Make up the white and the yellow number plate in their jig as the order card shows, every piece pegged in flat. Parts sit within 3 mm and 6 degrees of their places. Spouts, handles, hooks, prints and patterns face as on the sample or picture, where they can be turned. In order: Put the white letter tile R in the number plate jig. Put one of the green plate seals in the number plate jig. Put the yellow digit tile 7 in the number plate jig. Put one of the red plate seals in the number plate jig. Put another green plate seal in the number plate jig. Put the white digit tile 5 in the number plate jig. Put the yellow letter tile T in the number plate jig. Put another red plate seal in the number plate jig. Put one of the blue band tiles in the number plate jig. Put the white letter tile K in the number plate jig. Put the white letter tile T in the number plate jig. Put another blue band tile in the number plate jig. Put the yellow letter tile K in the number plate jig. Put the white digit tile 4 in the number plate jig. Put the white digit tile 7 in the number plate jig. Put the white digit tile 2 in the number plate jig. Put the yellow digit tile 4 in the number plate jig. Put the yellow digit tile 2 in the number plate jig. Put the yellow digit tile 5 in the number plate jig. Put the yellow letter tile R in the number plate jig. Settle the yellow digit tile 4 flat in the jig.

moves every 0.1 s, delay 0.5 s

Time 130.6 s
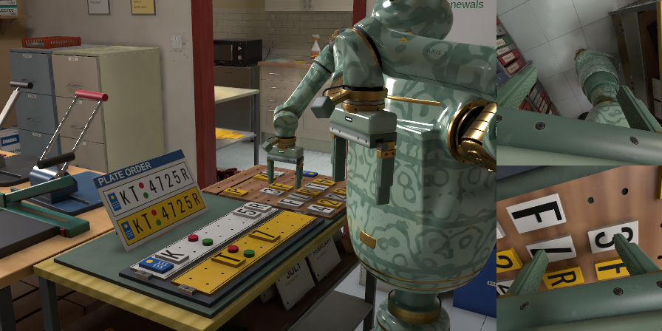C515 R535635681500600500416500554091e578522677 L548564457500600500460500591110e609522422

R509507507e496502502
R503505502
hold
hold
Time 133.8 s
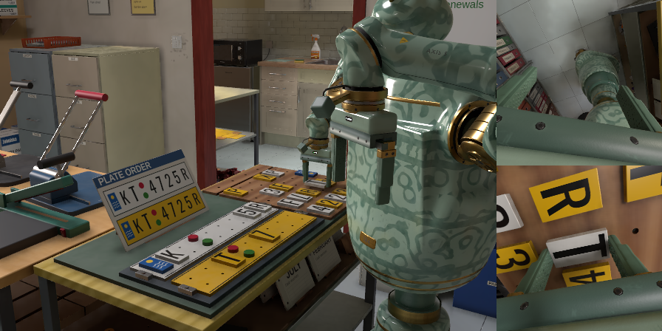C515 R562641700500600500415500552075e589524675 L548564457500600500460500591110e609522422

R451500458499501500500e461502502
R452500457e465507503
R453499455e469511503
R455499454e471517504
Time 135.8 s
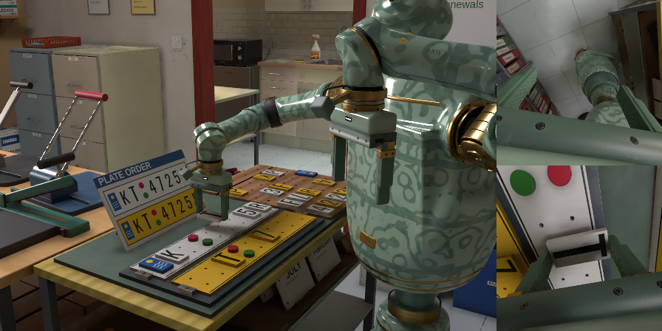C515 R476635605501600500415500553075e519574662 L548564457500600500460500592110e609522422

R498508490
R500505497
R500502501
hold
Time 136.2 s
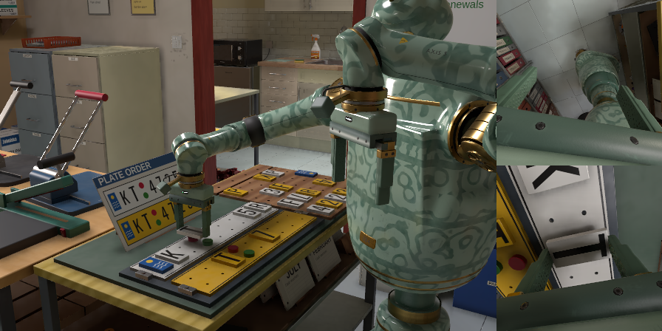C515 R466636581501600501416500554075e505582640 L548564457500600500460500591110e609522422

hold
hold
hold
hold
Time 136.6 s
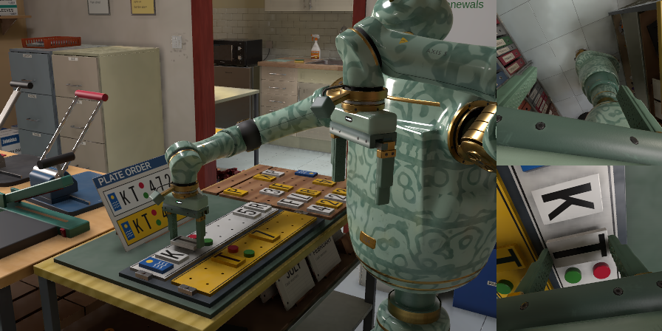C515 R464640574500600500415500553075e503583634 L548564457500600500460500591110e609522422

R501500501
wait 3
R500501499
R500502499
R501503499
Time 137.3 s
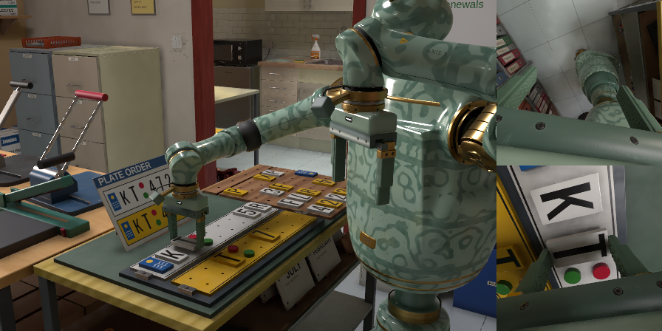C515 R464640574500600500415500553075e503583635 L548564457500600500460500591110e609522422

R501503500
R500504500
R500505500
R501506500
R501507500
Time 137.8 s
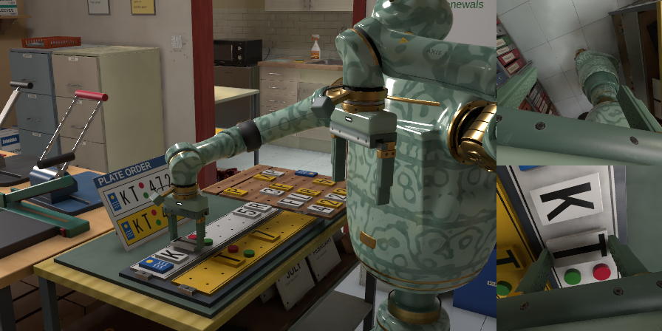C515 R464640574500600500415500553075e503583634 L548564457500600500460500591110e609522422

R501508500
R501509500
R501509500500500499500
hold
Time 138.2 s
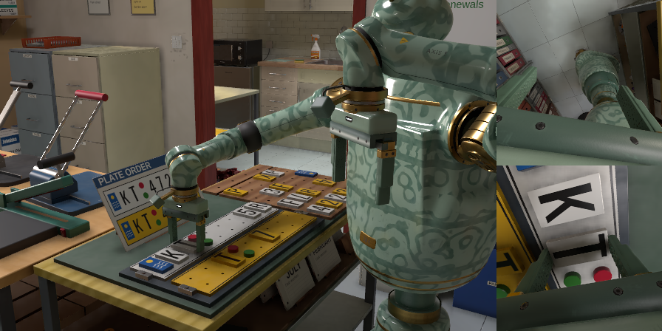C515 R464642574500600500415500553075e503584634 L548564457500600500460500591110e609522422

hold
R501505500
R501501501500500499513
R501500500
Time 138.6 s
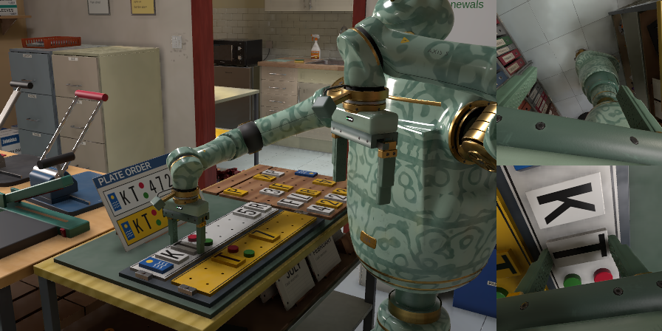C515 R464643574499600500416499554075e503584634 L548564457500600500460500591110e609522422

hold
R501499500
hold
R500497500
R500494500
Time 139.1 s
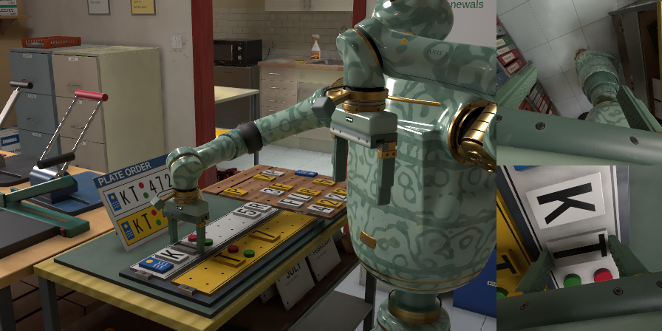C515 R464643574499600500416499553075e503584634 L548564457500600500460500591110e609522422

R501490501
R502488503500501500500
R504487510500505500500
R508488520500510500503
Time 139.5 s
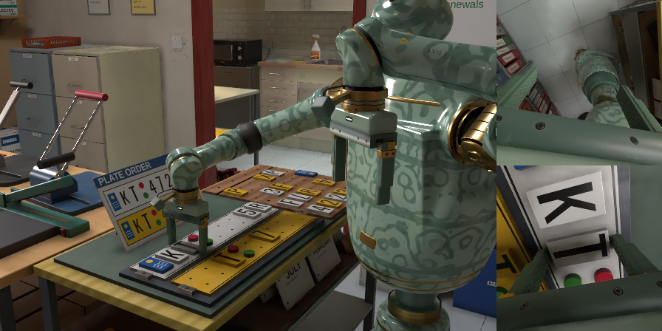C515 R464643574500600500416500554088e503584634 L548564457500600500460500591110e609522422

R515491535500518499500
R521494547500524499500
R524497555500527499500
R526499558500530499500
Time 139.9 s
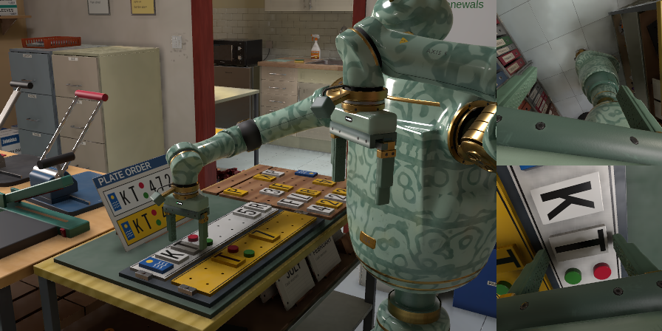C515 R464640574500600500416500554088e503582635 L548564457500600500460500591110e609522422

R527500559500531499500
R528501559500530499500
R528501558500530499500
R528500557500530500500
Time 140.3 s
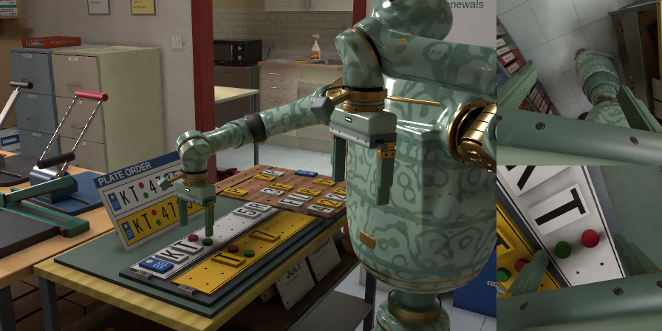C515 R470635588500600500432500573091e510579649 L548564457500600500460500591110e609522422

R529499557500530500500e531432514
R529499558500531499500e531443507
R529500558500531499500
R530500557500530500500
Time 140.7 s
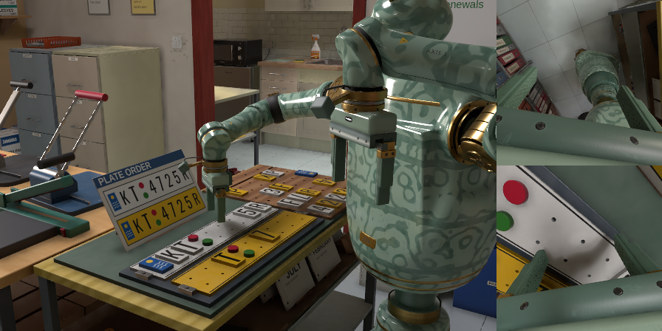C515 R482635614500600500471500596091e526566669 L548564457500600500460500591110e609522422

R530500557500530500500
R530500557500530499500
R530500556501529499500
R532500556501529500500
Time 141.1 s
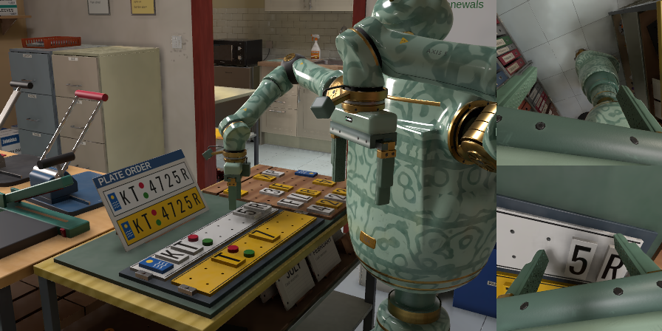C515 R494635639500600500517500599091e540538677 L548564457500600500460500591110e609522422

R532500555500530500500e526497503
R533500555500530499500e526502504
R534500555500530499500e523504503
R534501555500530499500e521507503
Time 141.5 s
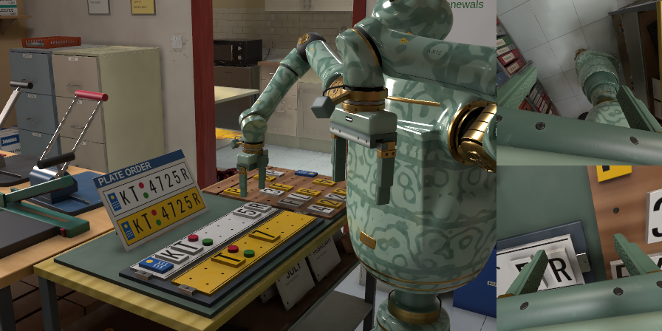C515 R508635665500600499559501581091e552524676 L548564457500600500460500591110e609522422

R534500555501529499500e519511504
R534500554501529500500
R535500554500530500500
R535501553500529499500
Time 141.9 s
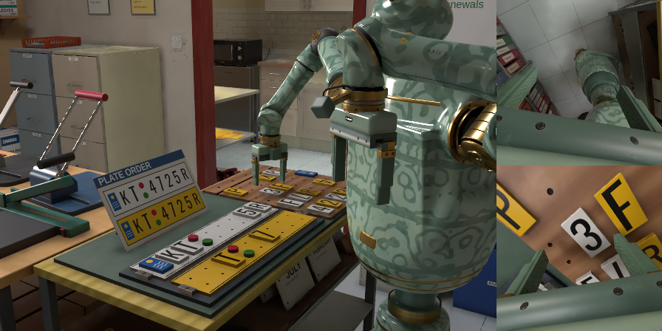C515 R522635689500600499589501546091e564522677 L548564457500600500460500591110e609522422

R533505550500527499500
R530508544501525499500
R522508532501518500500
R514508520501511500500
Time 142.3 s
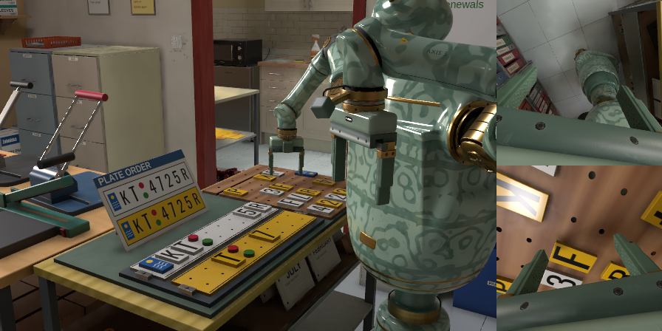C515 R537635713500600500600500502091e572527679 L548564457500600500460500591110e609522422

R506507510501505499500
R501505504
R500503501
R500501500500500500500
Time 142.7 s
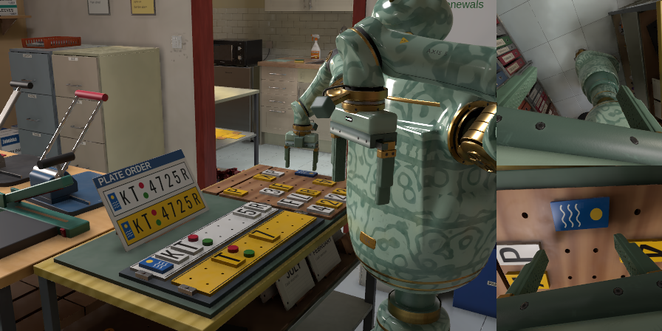C515 R552637734500600499592500460091e574538682 L548564457500600500460500591110e609522422

hold
hold
hold
hold
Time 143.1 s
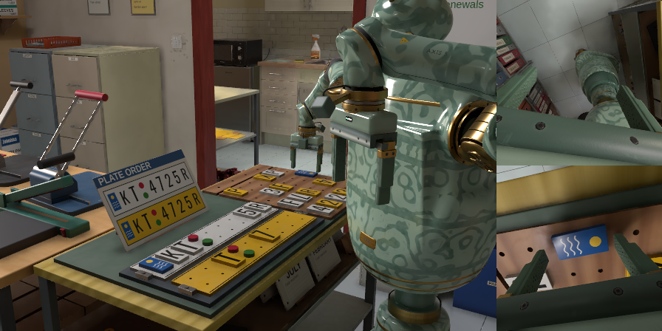C515 R556640740500600500587500451091e573544683 L548564457500600500460500591110e609522422

R500500499
hold
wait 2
R501502498
R501505497
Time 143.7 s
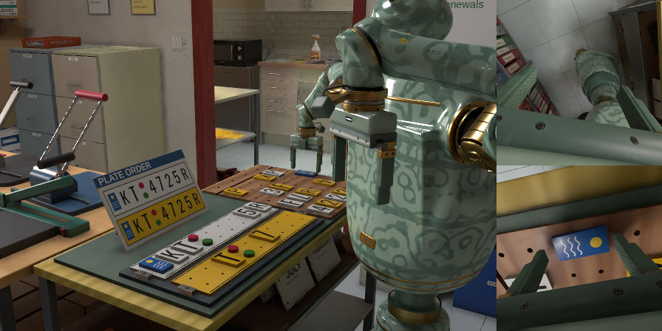C515 R556640740500600500587500451091e573545683 L548564457500600500460500591110e609522422

R501508499
R500508500
R500506500
R501504500500500500460
R500502500500500500460
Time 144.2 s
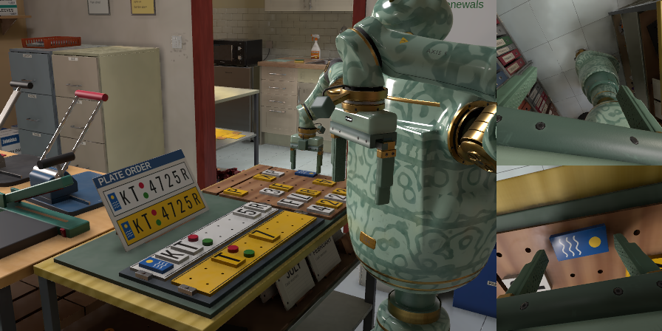C515 R556641739500600500587500451091e573544683 L548564457500600500460500591110e609522422

R500500500500500500460
R500500500500500500490
R500499500500500500490
R500497500500500500490
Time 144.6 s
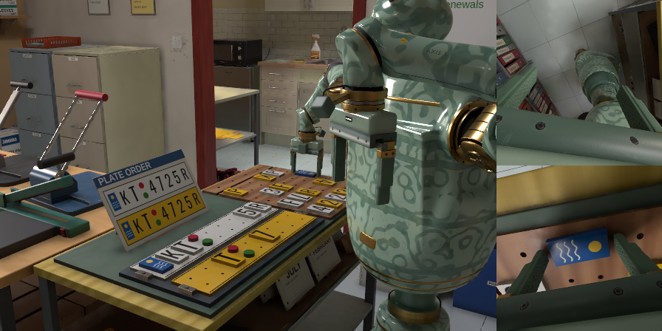C515 R556644739500600500587500451091e573547683 L548564457500600500460500591110e609522422

R500494500
R500489499
R499486498500499500500e506488498
R495485492500496500500
R488486484500492500500
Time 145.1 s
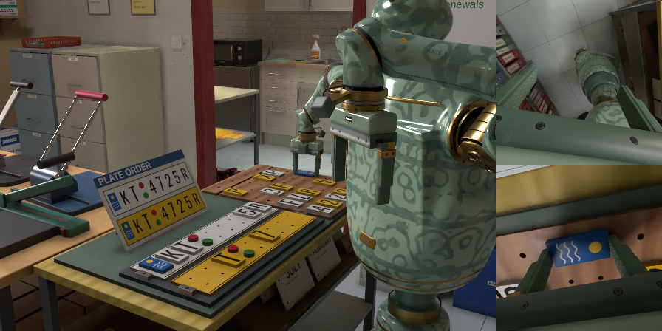C515 R556644739500600500587500451075e573547683 L548564457500600500460500591110e609522422

R477488472500486500500
R469491461500481500500
R465495454499477500500
R463498450499476501500e490481495
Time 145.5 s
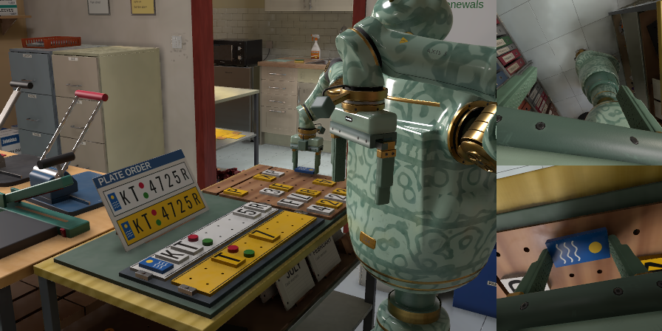C515 R556640739500600500587500451075e574544683 L548564457500600500460500591110e609522422

R463500449500476501500e488485495
R464500449500476500500e484487495
R465499447499476500500
R467499447499475500500
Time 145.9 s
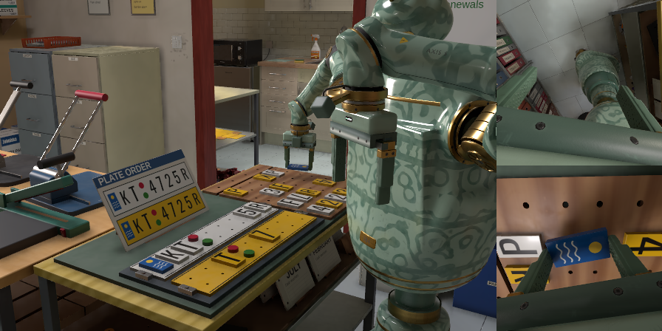C515 R547635728500600501595500470075e573532681 L548564457500600500460500591110e609522422

R468500446499475501500
R469500446499476501500
R471499445500476500500e478501497
R472499444500476500500e480506499
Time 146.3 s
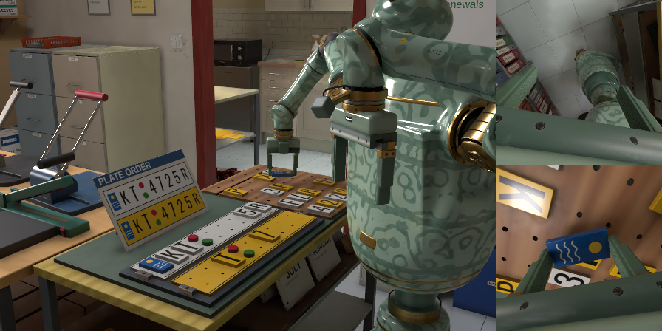C515 R530635706500600501600500507075e567524678 L548564457500600500460500591110e609522422

R472499444500476501500
R474500444499476500500
R476500443499475500500
R477499442500475500500
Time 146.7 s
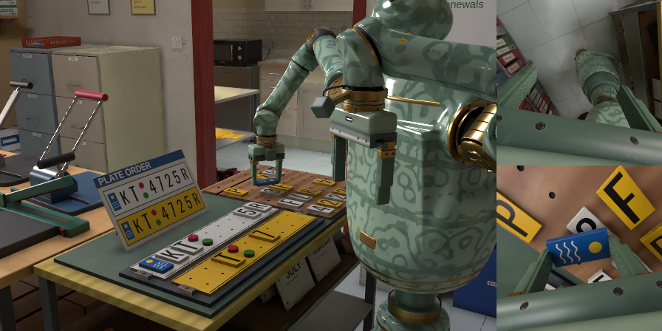C515 R516635682500600500590500543075e557521676 L548564457500600500460500591110e609522422

R478499442500475501500
R478499442499476501500
R480499441499476500500
R481499441500475500500
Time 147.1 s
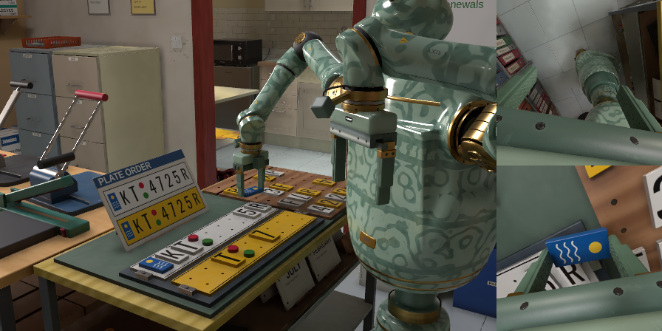C515 R503635657500600500568500573075e547525675 L548564457500600500460500591110e609522422

R482499441500475501500e475580477
R484499440500476501500e469564465
R486499438500476501500
R487499438500475500500
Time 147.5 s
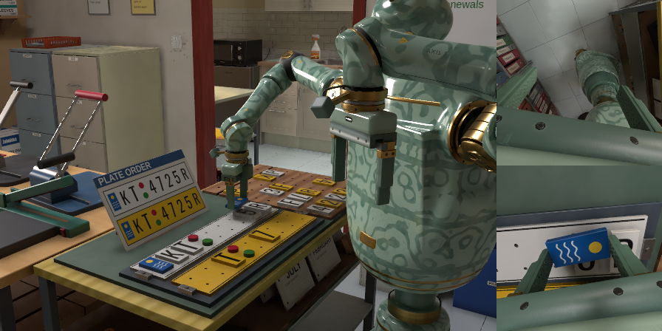C515 R493635632500600500536500593075e536541675 L548564457500600500460500591110e609522422

R488499438500475500500
R489499438499475501500e465506450
R491499438499476501500e466495450
R493499439499476500500e470491448
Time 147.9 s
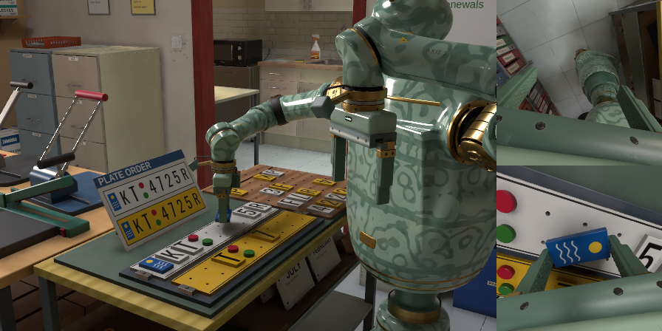C515 R485635606500600500500500600075e524574666 L548564458500600500460500592110e609522422

R494500439499475500500e475491446
R495501439499476500500
R496503442499478501500
R497506448499480501500
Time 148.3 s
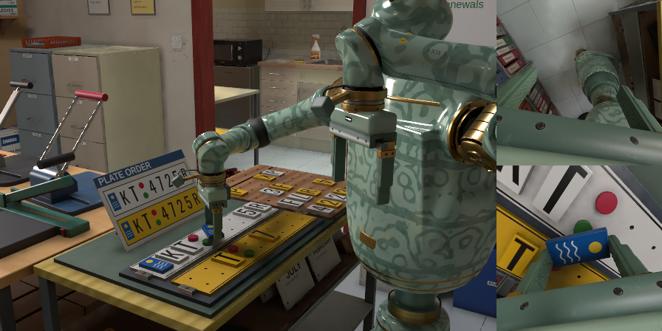C515 R480635578500600500463500593075e508583644 L548564457500600500460500591110e609522422

R499508462499485500500
R500509476499491500500
R501508489499496500500e500500490
R501506498e499498498
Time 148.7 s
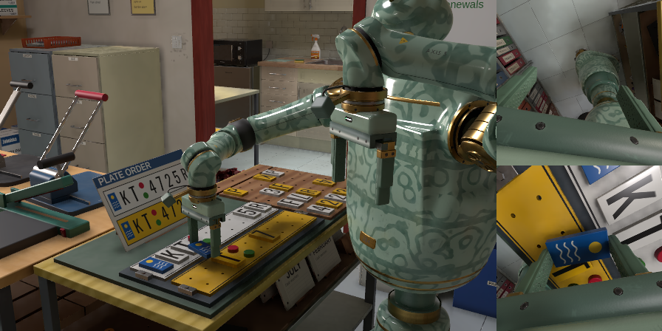C515 R476635551501600501431500573075e497579619 L548564457500600500460500591110e609522422

hold
R500501501
hold
hold
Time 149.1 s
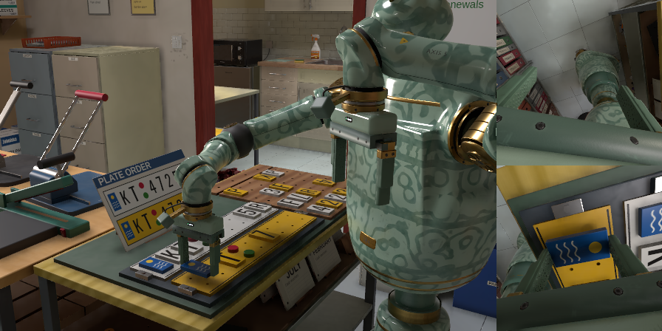C515 R475638533500600501416500555075e495579602 L548564457500600500460500591110e609522422

R500501500
R500502500
R500503500
R500503500
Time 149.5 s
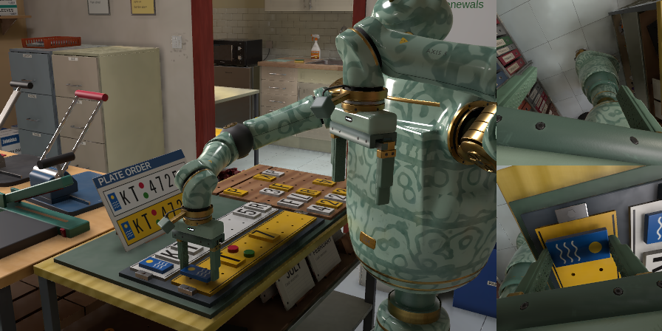C515 R475640533500600500416500554075e495579601 L548564457500600500460500591110e609522422

R500504500
R501505500
R501505500
R500507500
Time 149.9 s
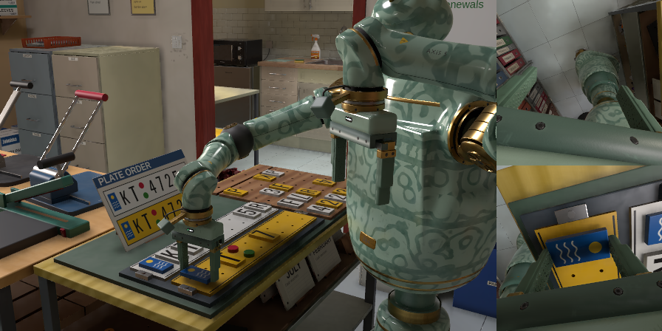C515 R475641532500600500416500554075e495579601 L548564457500600500460500591110e609522422

R500508500
R500508500
R500508500
hold
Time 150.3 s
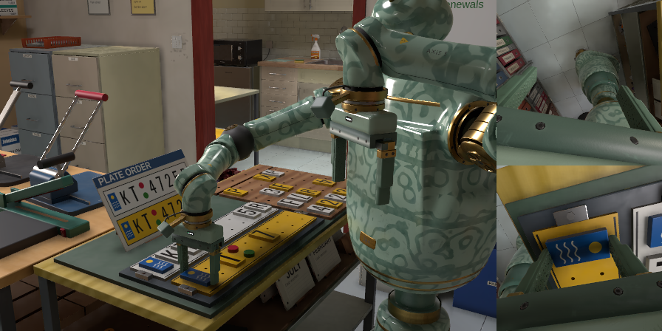C515 R475642532500600500416500554075e496580601 L548564457500600500460500591110e609522422

hold
R500504500
R501501500500500500513
hold
